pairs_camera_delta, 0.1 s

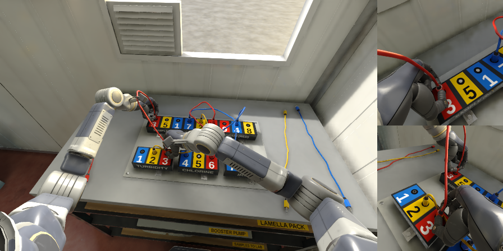R -84 102 637, -41 70 59, -38 -71 59, 2, tips 19 34 107, 18 57 109, 6 45 62, -10 43 56, -22 42 51. L -149 -37 763, 35 67 65, -26 74 -62, 2, tips 19 -34 107, 18 -58 108, 7 -45 63, -10 -43 56, -22 -42 51. Base. Camera 1387, 0 -68 -73

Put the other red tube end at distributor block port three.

R: position x=+2 y=+1 z=+0 rotation rx=-0.4 ry=+0.3 rz=-0.3 grip=-2 thumb thumb_x=+1 thumb_y=+21 thumb_z=-14 index index_x=+5 index_y=-22 index_z=-16 middle middle_x=+0 middle_y=+0 middle_z=+3 ring ring_x=+0 ring_y=-1 ring_z=+2 little little_x=+1 little_y=+0 little_z=+0 | L: position x=+2 y=+0 z=+0 rotation rx=-0.5 ry=-0.1 rz=+0.2 grip=-2 thumb thumb_x=+0 thumb_y=-7 thumb_z=-4 index index_x=+2 index_y=+9 index_z=-5 middle middle_x=+0 middle_y=+1 middle_z=+1 ring ring_x=+0 ring_y=+1 ring_z=+0 little little_x=+0 little_y=+0 little_z=+0 | base forward=+0 left=+0 turn_left=+0.0
